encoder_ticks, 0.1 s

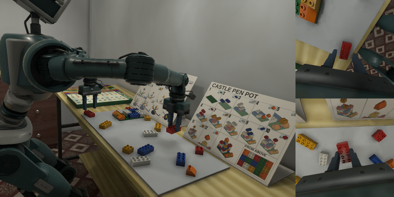R joints 100 56 -112 85 -83 78 17, 507 -356 80, 0 0 -100, 19 -98 0, 30. L joints 87 34 -100 133 80 -83 22, 288 91 59, 1 0 -100, -98 -21 0, 48. Torso joints 309. Base. Camera -106 -1029 441, 55 80 -26, 83 -55 8
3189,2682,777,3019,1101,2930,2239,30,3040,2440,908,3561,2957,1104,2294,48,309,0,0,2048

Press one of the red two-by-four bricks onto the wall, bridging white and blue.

3179,2623,791,3045,1101,2925,2350,0,3032,2442,900,3563,2945,1108,2294,48,309,0,0,2048
